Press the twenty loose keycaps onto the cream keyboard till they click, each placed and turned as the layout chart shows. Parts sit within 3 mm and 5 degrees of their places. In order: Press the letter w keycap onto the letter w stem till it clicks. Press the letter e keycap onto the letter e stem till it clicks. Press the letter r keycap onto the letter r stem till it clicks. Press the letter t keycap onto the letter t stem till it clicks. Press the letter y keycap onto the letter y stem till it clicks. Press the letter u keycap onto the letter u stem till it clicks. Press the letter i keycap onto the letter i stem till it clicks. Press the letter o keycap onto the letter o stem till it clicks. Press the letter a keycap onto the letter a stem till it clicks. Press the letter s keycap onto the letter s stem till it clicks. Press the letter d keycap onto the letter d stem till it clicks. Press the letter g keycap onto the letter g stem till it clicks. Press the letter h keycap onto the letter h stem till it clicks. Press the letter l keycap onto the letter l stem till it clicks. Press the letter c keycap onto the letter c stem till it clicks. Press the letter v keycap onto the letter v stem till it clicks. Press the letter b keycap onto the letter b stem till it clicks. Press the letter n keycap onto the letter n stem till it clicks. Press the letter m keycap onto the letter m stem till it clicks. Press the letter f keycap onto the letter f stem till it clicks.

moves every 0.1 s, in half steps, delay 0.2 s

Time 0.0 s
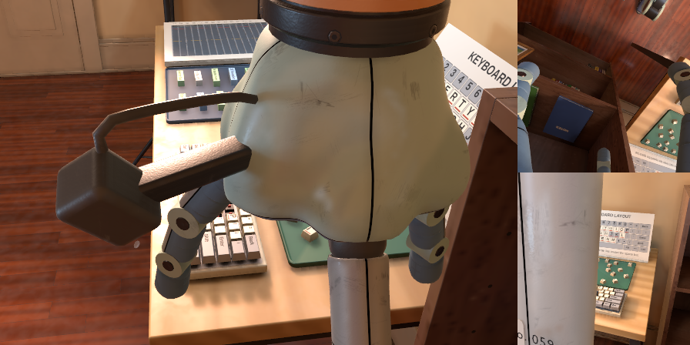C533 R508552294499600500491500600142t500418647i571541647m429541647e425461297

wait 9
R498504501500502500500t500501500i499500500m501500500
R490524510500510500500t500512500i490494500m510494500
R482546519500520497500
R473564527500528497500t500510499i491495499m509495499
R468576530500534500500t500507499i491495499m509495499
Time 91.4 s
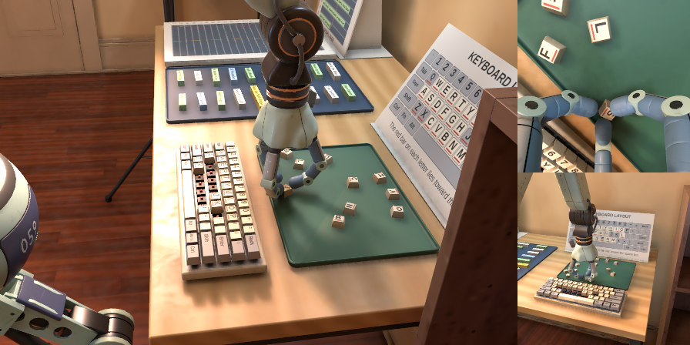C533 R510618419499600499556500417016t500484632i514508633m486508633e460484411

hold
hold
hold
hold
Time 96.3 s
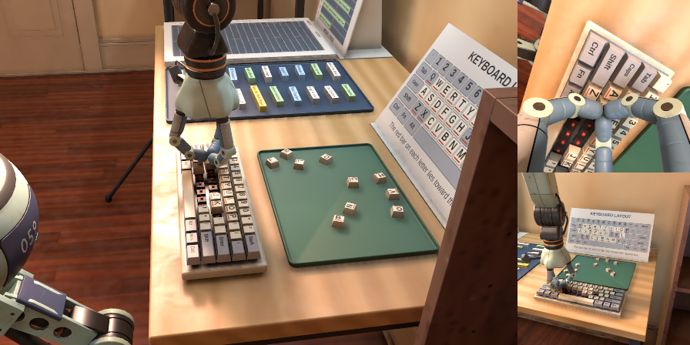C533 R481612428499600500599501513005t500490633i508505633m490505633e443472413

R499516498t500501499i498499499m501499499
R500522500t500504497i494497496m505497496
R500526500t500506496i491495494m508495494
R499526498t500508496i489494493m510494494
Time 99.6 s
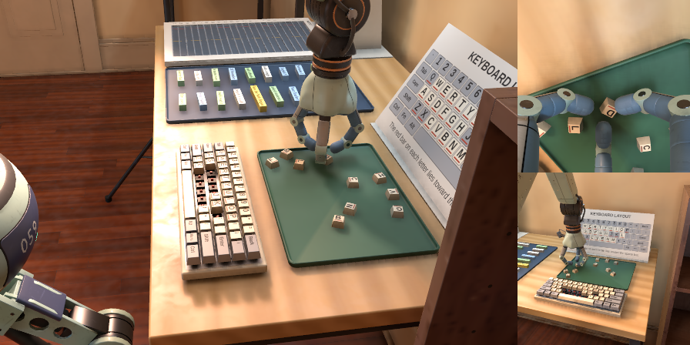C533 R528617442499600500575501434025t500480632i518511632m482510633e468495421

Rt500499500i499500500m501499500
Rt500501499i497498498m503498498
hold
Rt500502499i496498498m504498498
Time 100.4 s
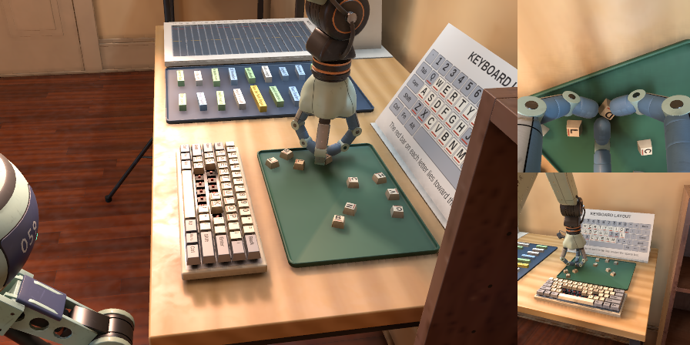C533 R528619442499600500575501434015t500485631i515507632m486506632e468496421

R500494500
R499486498
R496468498500494500500
R489452496500484500500
R473450488500460500500
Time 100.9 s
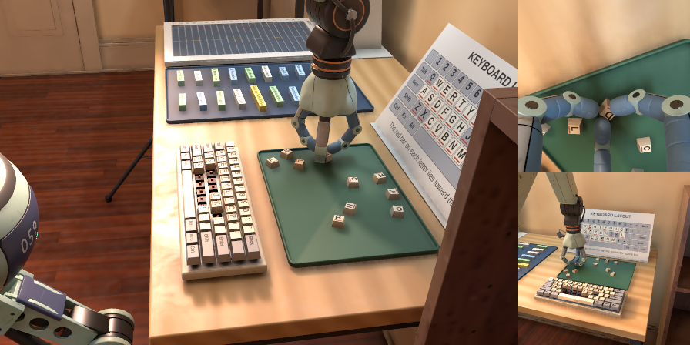C533 R528617442499600500575501434015t500485631i515507632m486506632e467495421

R457458481500434500500
R446470477500416500500
R440482473498406501500
R439492472498402501500
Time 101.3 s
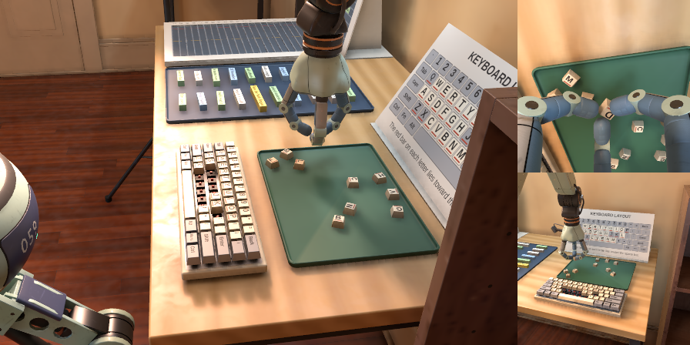C533 R522607439500600500591500458015t500485631i515507632m486506632e460486419

R438498473500402500500
R436500471500400500500
R436500471498400501500
R438500473498402501500
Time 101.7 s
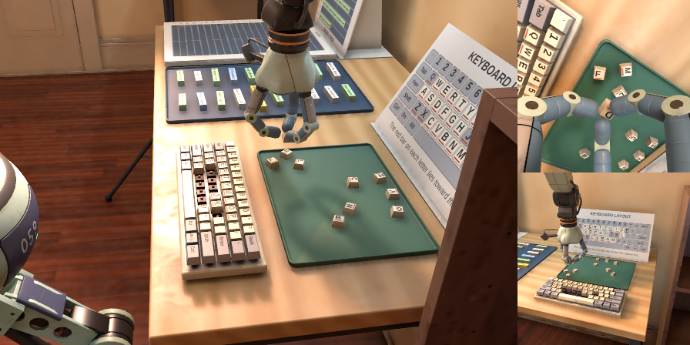C533 R511605434500600500598500519015t500485631i515507632m486506632e452478415

R438500473498400501500
R438502473498400501500
R438506473498404501500
R446514477500416500500
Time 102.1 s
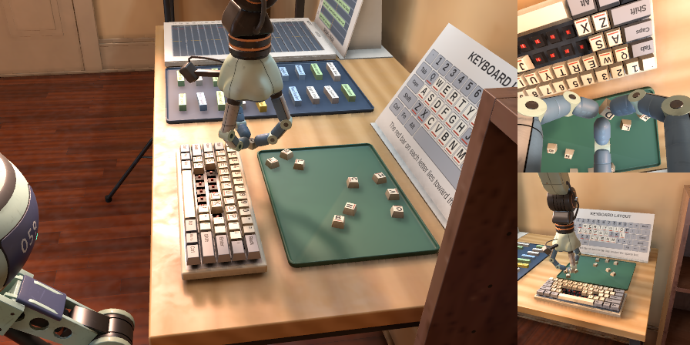C533 R495604428500600500551500586015t500485631i515507632m486506632e444472412

R458522482500432500500
R476526489498458501500
R489524496498482501500
R496522498
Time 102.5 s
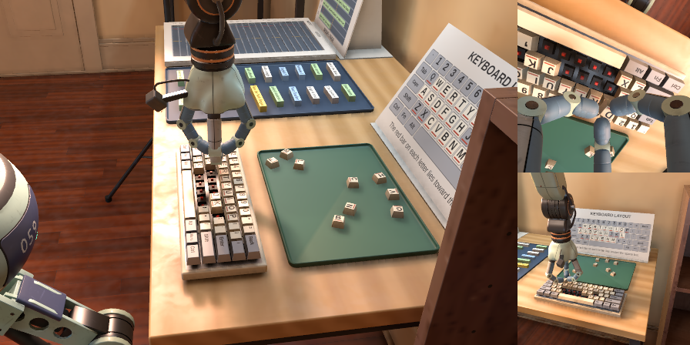C533 R484607423500600500496500600015t500485631i515507632m486506632e440469410

R500518500500498500500
R500510500
hold
R500500500
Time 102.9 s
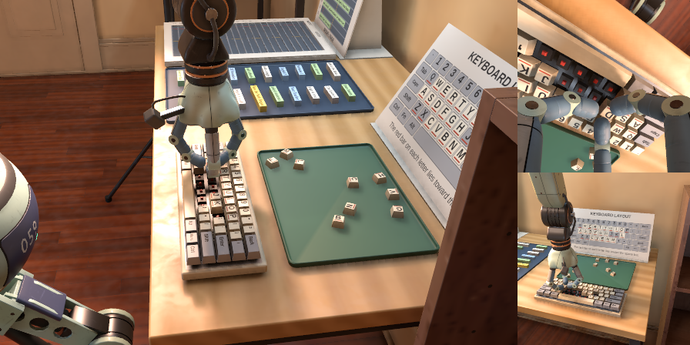C533 R482612422499600500482500598015t500485631i515507632m486506632e443472411

hold
hold
R503500500500496500500
R503500500501494502500
hold
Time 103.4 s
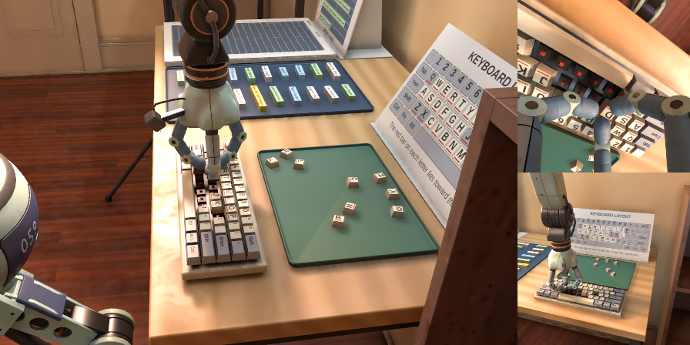C533 R482612422499600500482500598015t500485631i515507632m486506632e444472411

R500500500500498500500
hold
hold
hold
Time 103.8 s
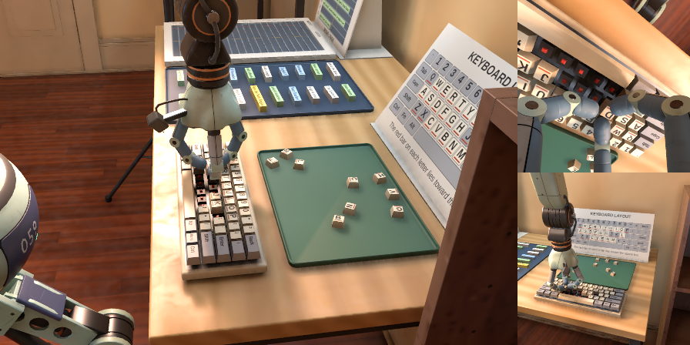C533 R482613422499600500479500598015t500485631i515507632m486506632e444472411

Rt500499501i498500499m502501499
Rt500496501i501502500m498503500
Rt500494501i503503500m495505500
Ri504503500
hold
Rt500499500
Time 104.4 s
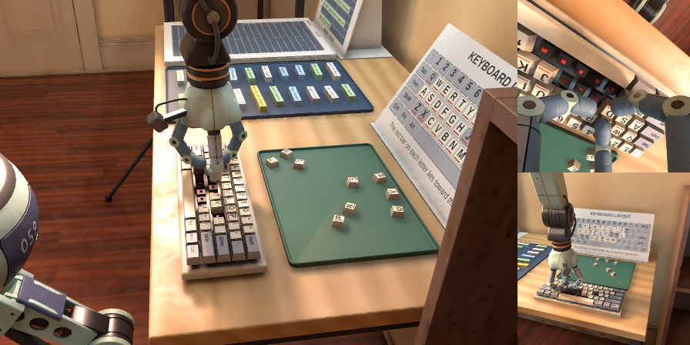C533 R482613422499600500479500598019t500482632i515509632m485508632e444472411

hold
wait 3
R500496500
R500492500
hold
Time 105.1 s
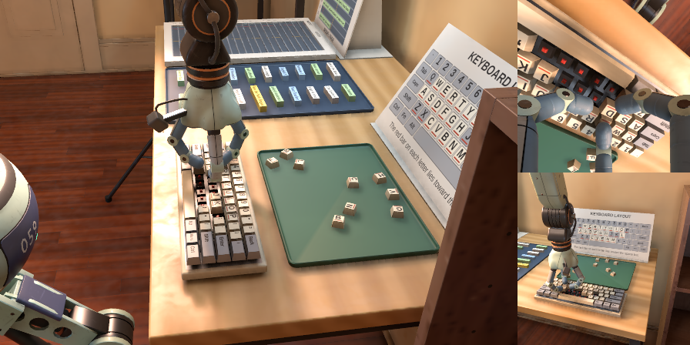C533 R482613422499600500479500598026t500479632i519511633m481511632e444472411

hold
hold
R498500501t500505500i496498500m504498500
R498500504
R498500507t500505500i496498500
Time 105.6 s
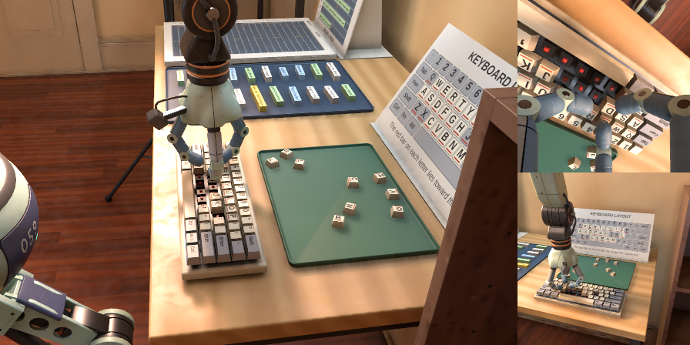C533 R482611422499600500479500598026t500479632i519511633m482511632e443471411

R498500507t500504500i496497500m504498500
R498498504t500503500i496497500m504498500
R498498504t500503500i496497500m504498500
R500502503t500504500i495498500m504497500
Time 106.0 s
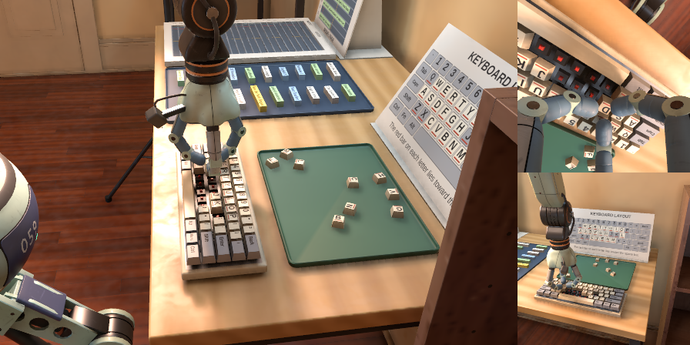C533 R482611423499600500479500598016t500485632i514508633m486509632e443471411

R500506500t500504500i495498500m504497500
R500506500t500504500i495498500m504497500
R500506500t500504500i495497500m504498500
R500504500t500505500i496497500m504498500
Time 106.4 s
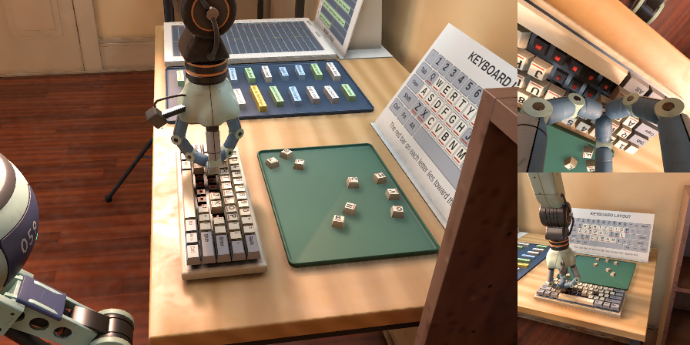C533 R482612424499600500479500598004t500490632i508505633m491505632e443471411

R500502500500502500500t500501500i499499499m501500500
R500502500500510500500t500503498i495497497m505497497
R500502500500518500500t500506495i491495493m509495493
R500496500500514500500t500508495i489493492m511494492
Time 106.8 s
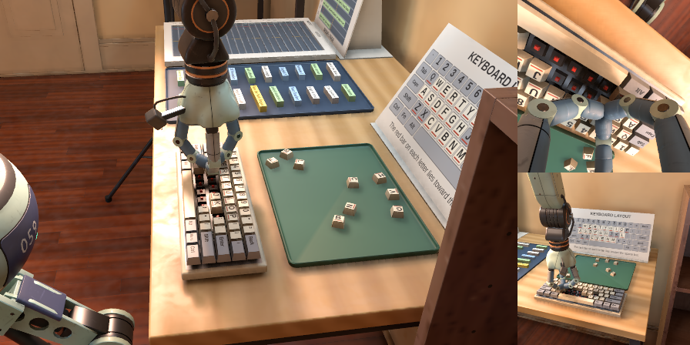C533 R482612424499600500480500598000t500492633i506504633m493504633e444472412

R501492502500506500500
R508488507
R514488512
R512492508
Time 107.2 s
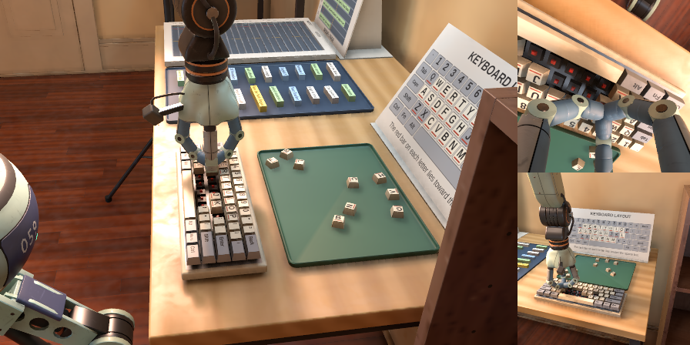C533 R482611424499600500488500599000t500493633i505503633m493504633e443471411

hold
hold
hold
R492508493t500504498i495497496m506497497
R486512488t500503498i497497497m504498497
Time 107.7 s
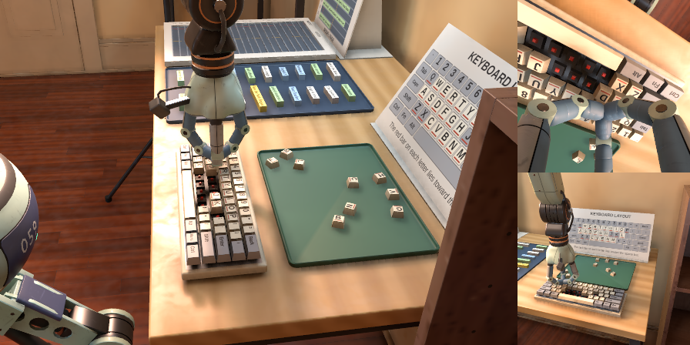C533 R484610425499600500488500599000t500493633i505503633m493504633e443471412

R487512490t500502498i497498497
R495512497
R500514500
R501516502
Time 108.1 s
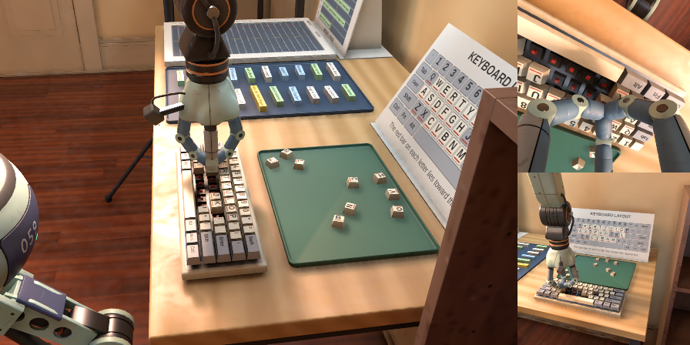C533 R482612424499600500488500599000t500493633i506504634m493504633e443471411

R500520500t500505498i493496496m507496496
R502522499t500507496i490494493m510494494
R503522500t500508496
R503518500
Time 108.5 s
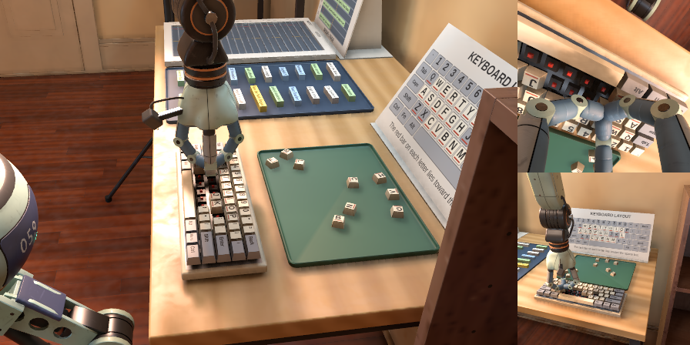C533 R481613424499600500488500599000t500492632i506504632m493504632e444472412

R503502500
R503488500
R502486499
hold
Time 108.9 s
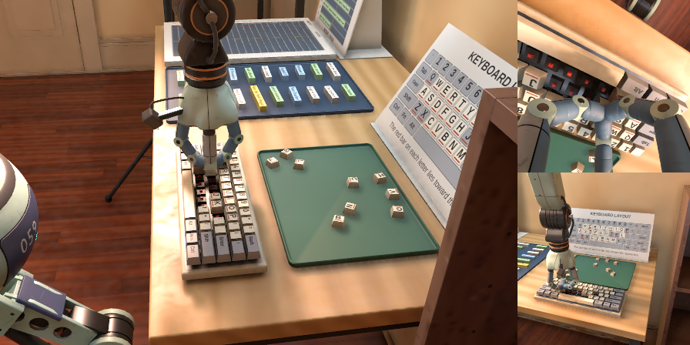C533 R481613424499600500488500599000t500494631i506504632m494503631e444472412

Rm509495493
R501500502
hold
hold
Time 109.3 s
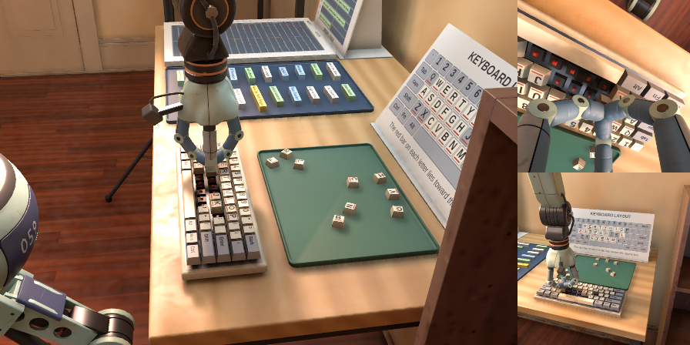C533 R482611423499600500488500599000t500493632i505503633m494503632e443471411

R509476498500506500500t500505496i492495493m507496494
R521456494500516500500t500496499i501501497m499502498
R550460486500538500500t500486501i511507499m489507500
R582474478500562500500t500484501i515509500m486509501
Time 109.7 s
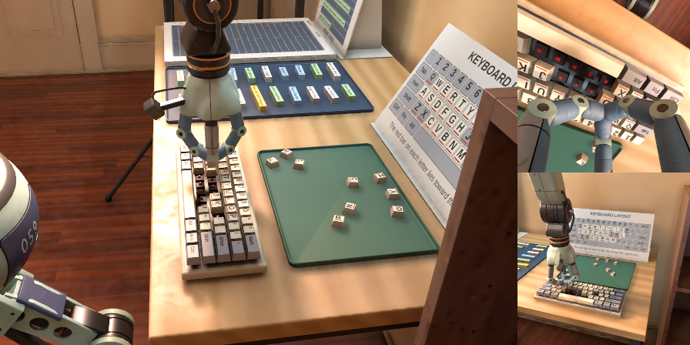C533 R483608423499600500492500600000t500493632i505503632m494503632e441470411

R603488472500576500500i512507502
R607498471500582500500m494504501
R610500471500584500500t500499500i502501501m498501501
R612500470499584498500i501500500
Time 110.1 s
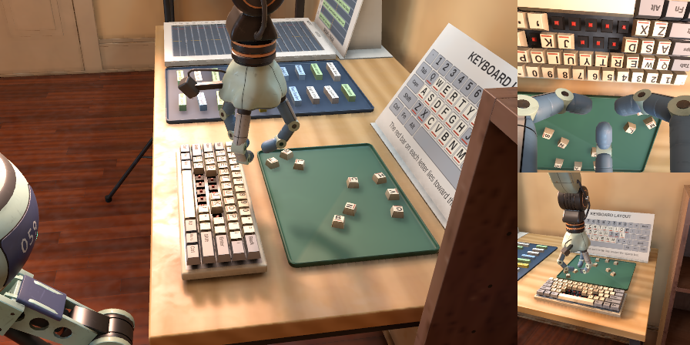C533 R501603418499600500538500592028t500477633i519511632m481511632e445472409

R610502469499584498500
R609504470499582498500
R610512471499582498500
R607522471499582498500
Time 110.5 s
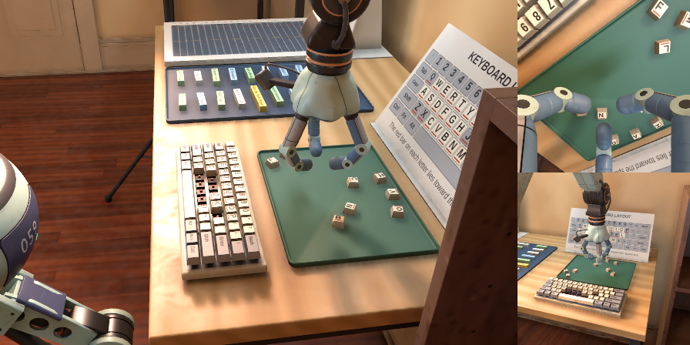C533 R525604412499600500586501552030t500477633i520512633m480512633e458482407

R593534475500572497500
R572540481500554497500
R541542491500530497500
R516538498500510497500
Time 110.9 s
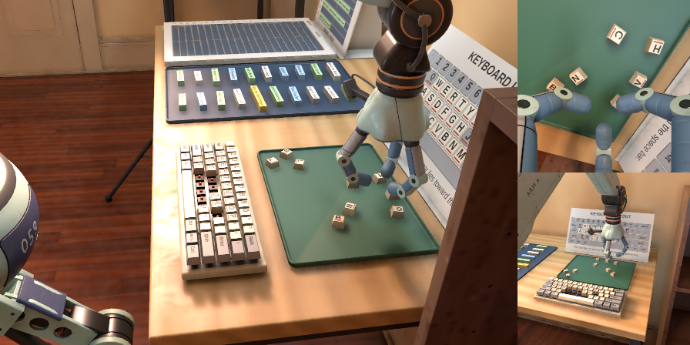C533 R546609406498600500600502498030t500477633i520512633m480512633e472498405

R503522500
hold
R498500501500500500500
hold
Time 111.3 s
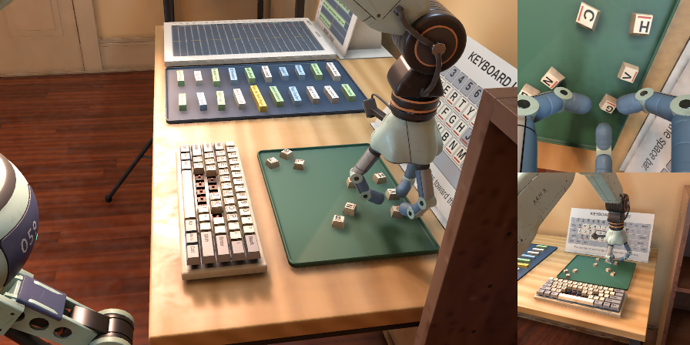C533 R550616405499600500599501489030t500477633i520512633m480512633e477506404

R500500500
R500502500t500505500i496497500m505497500
R500512500
R500520500t500505500i496497500m505497499
R500514500t500504500i495498500m505497499
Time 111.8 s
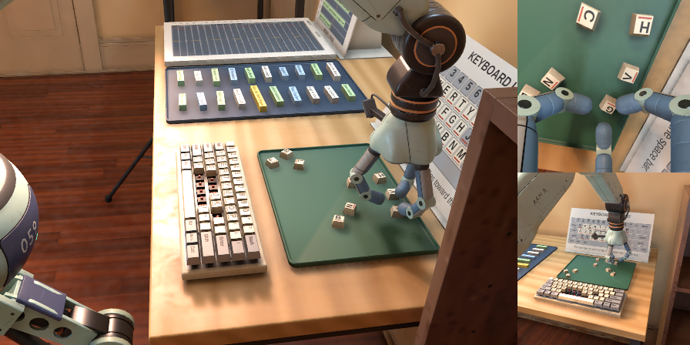C533 R550616405499600500599501489026t500480633i518510633m482511633e477506404

Rt500504500i496498500
Rt500500499i498499499m501499499
Rt500501498i496498497m504498497
R500502500
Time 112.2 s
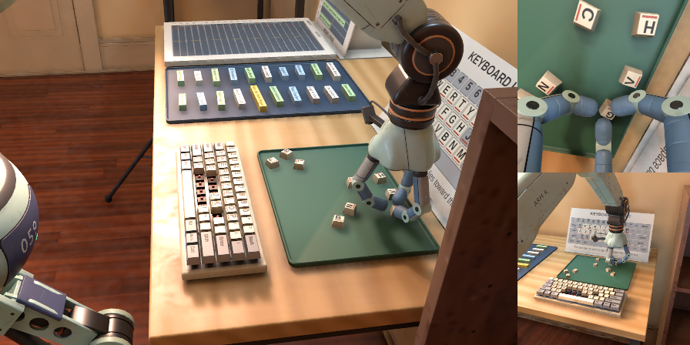C533 R550618405499600500599501489016t500485633i514508633m486508633e478507404

Rt500502499i496498498m505498498
hold
hold
Ri495499498
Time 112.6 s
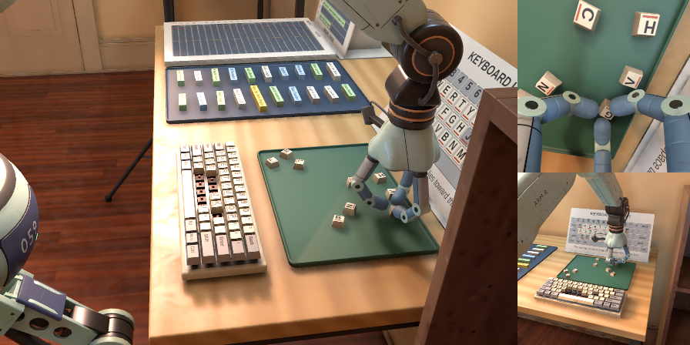C533 R550619405499600500599501489014t500486631i515506632m486506632e478507404

hold
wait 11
R500494500
R500486500
R490468500500492500500
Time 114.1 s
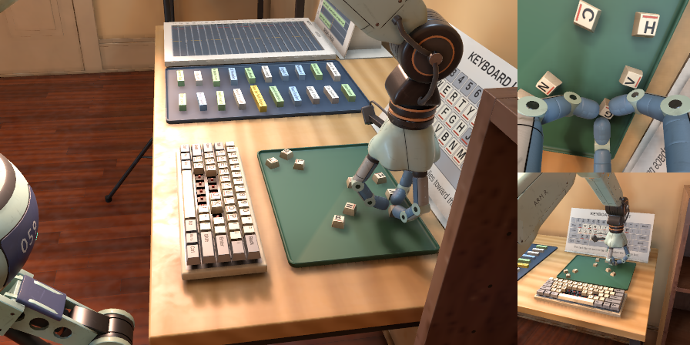C533 R550619405499600500599501489014t500486631i515506633m486506632e478507404

R474450503500480500500
R439446507500452500500
R406454510498426501500
R387466513498410501500
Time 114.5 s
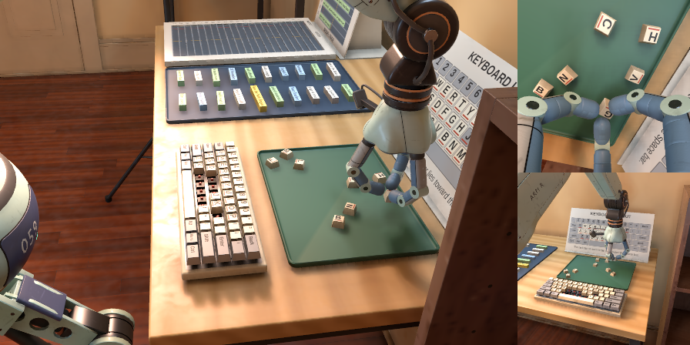C533 R546611405500600500600500500014t500486631i515506633m486506632e474501404

R379478514501404502500
R376490514501402502500
R376498514498400501500
R377502513498400501500
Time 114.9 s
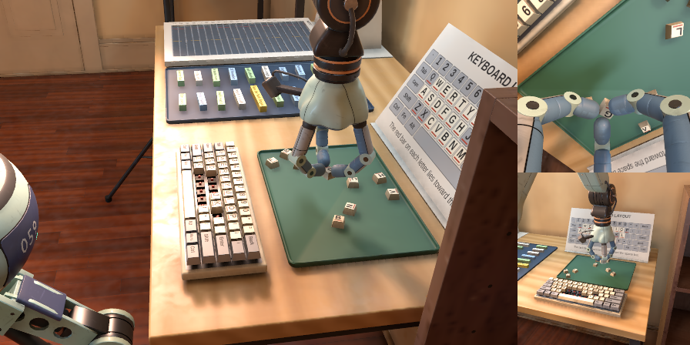C533 R521604408500600500578500563014t500486631i515506633m486506632e459483405

R379506514500402503500
R387516513500410503500
R403526510500422503500
R438530506500450503500
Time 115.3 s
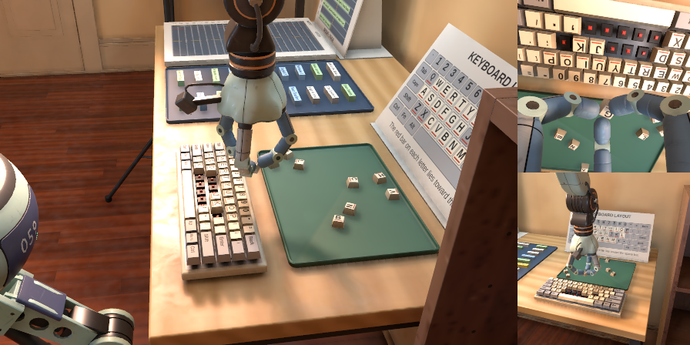C533 R495605412500600500515500599014t500486631i515506633m486506632e445472406

R474528503501478502500
R491524502
R498520501
hold
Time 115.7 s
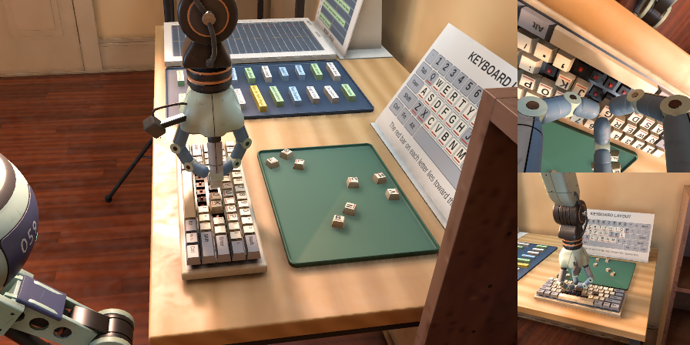C533 R484611413499600500483500599014t500486631i515506633m486506632e442470407

hold
hold
R502500499
R503500500t500498500i497501498m502501498
Rt500495501i501503499m498503499
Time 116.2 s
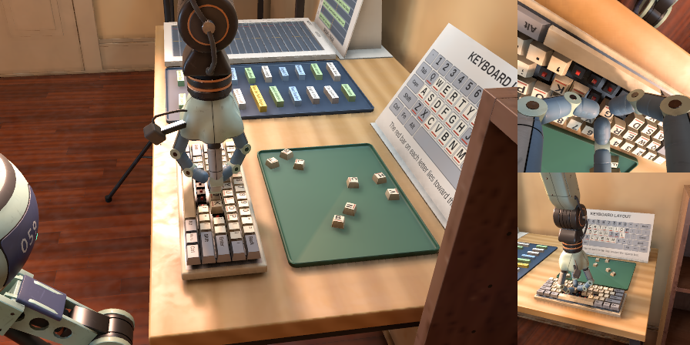C533 R483612413499600500484499599014t500486631i515506633m486506632e444472407

Rt500493502i504504500m496505500
R500496500m495504501
R500494500
hold
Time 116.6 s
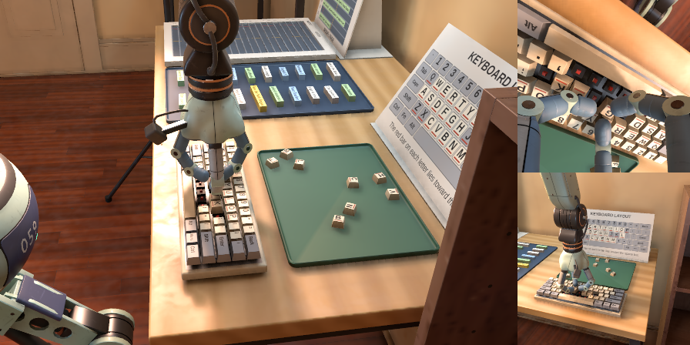C533 R484612413499600500484499599019t500482632i515509632m485508632e444472407

R500498500
hold
hold
R498500501t500506500i495498500m505498500
R498500504
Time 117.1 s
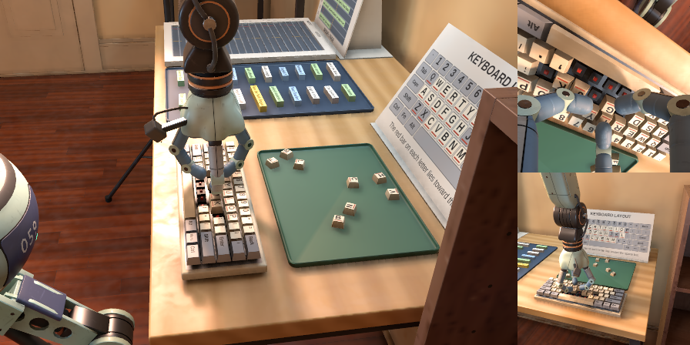C533 R484611413499600500484499599026t500479633i518510633m481511633e444471407

R498500504t500506500i495497500m505497500
R498500504t500504500i495497500m504497500
R498500504t500504500i495497500m504497500
R498500504t500504500i495497500m505497500
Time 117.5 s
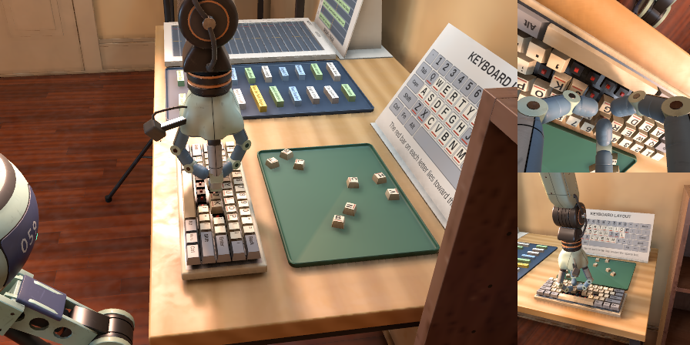C533 R483611414499600500484499599015t500485633i514508633m486508633e443471407

Rt500505500i495497500m505497500
R500504500t500505500i495497500m505497500
R500508500t500505500i495497500m505497500
R500508500t500501499i498499499m502499499
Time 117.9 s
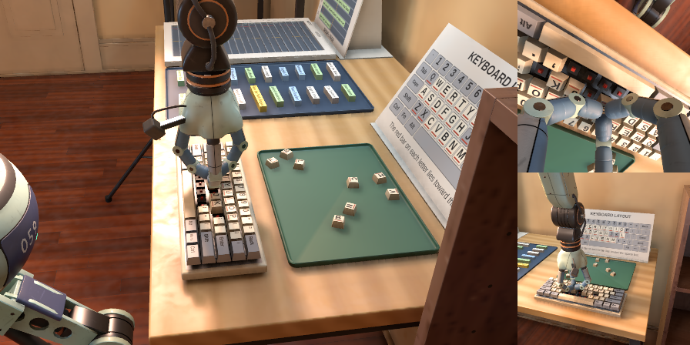C533 R483611414499600500484499599003t500491633i508505633m491505633e443471408

R500504500t500503498i496497497m504498497
Rt500506496i492496494m507496494
R500504500500508500500t500508495i489494492m511494492
R500502500500516500500
R500496500500514500500
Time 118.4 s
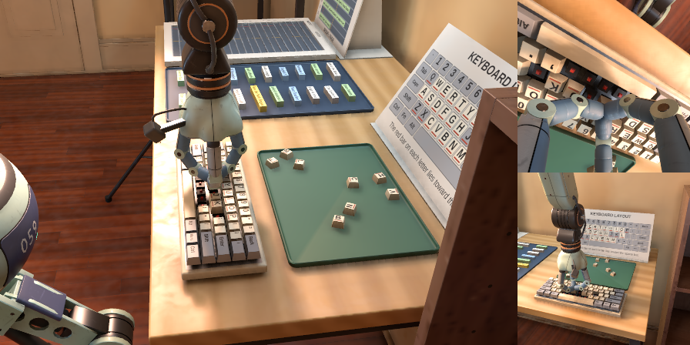C533 R483612414499600500484499599000t500492633i506504633m493504633e444472408

R501490502t500508495
R508488507
R516490510
R512494508
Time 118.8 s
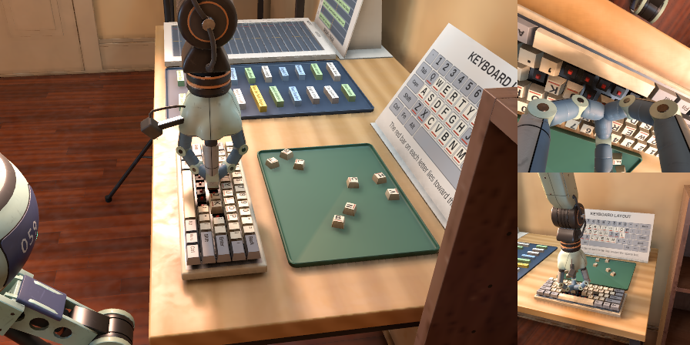C533 R483612414499600500492500600000t500493633i505504633m494503633e443471408

hold
hold
hold
R492506493t500504497i495496496m505498497
R486512488t500502498i497497497m503498498
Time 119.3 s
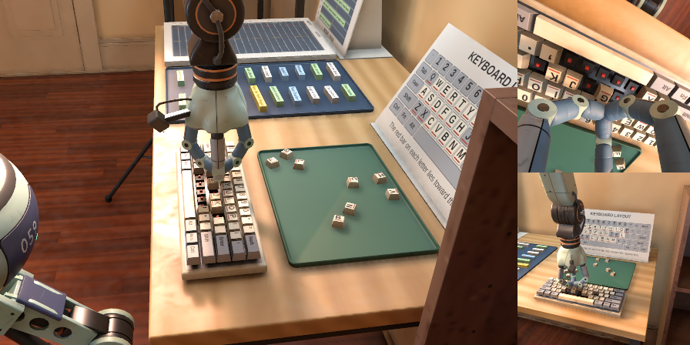C533 R485610416499600500492500600000t500493633i505504633m494503633e443471408

R488512492m502498498
R496512498i497497497
R500514500
R500516500
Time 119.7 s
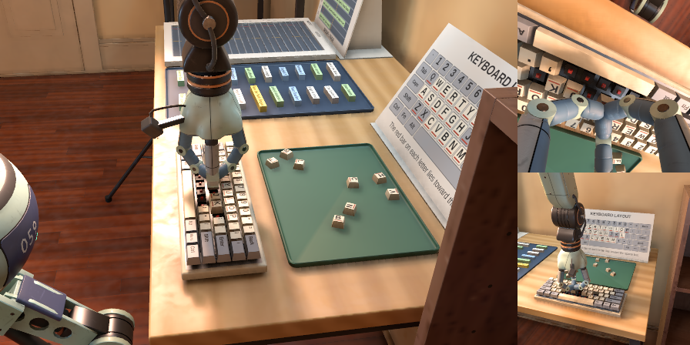C533 R483612414499600500492499600000t500492633i506504633m494503633e444471408

R500520500t500505497i494495496m506497496
R500524500t500508496i491494493m509495494
R500524500498500501500i490493494
R500518500m509495495
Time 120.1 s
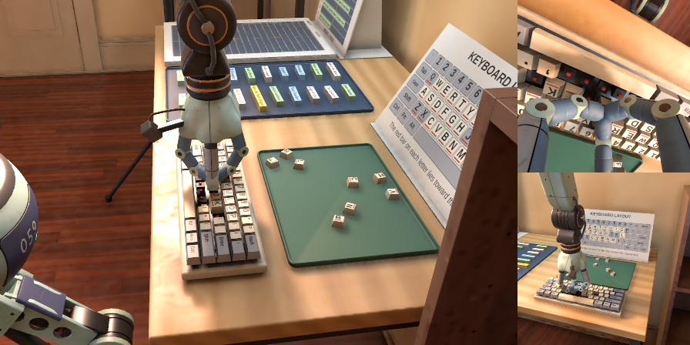C533 R483613414500600501492499600000t500492632i506504632m493503631e445472408

R500502503
R498488501
R500486500
Ri490493492
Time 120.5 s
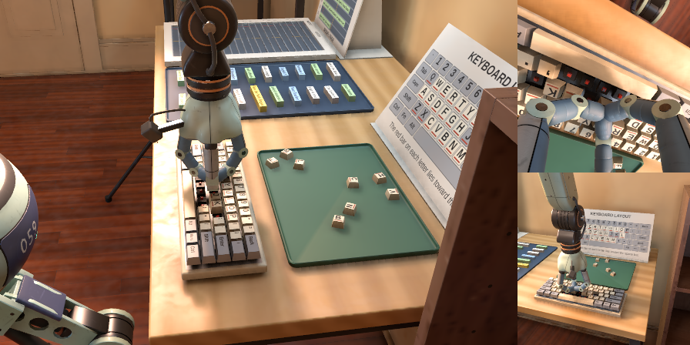C533 R483613414499600500492500600000t500492632i506504632m494503632e445472408

hold
hold
R504478502500506500500t500506496i492494493m507496494
R512458503500516500500t500497498i501499497m499501497
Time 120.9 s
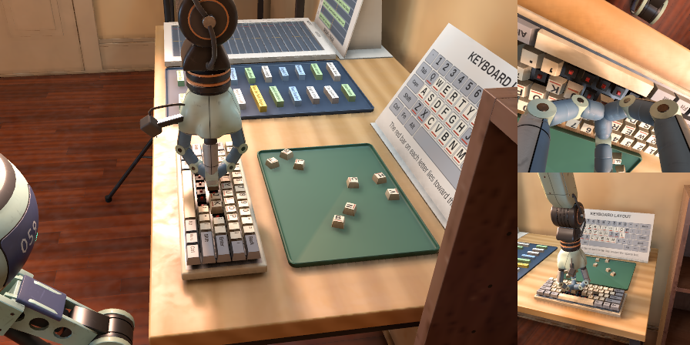C533 R483611414499600500492500600000t500493633i505504633m494503632e443471408

R532460508500540500500t500488501i511505499m490507500
R553474512500566500500t500485501i514507500m487508501
R571488515500586500500t500488501
R578496518500598500500
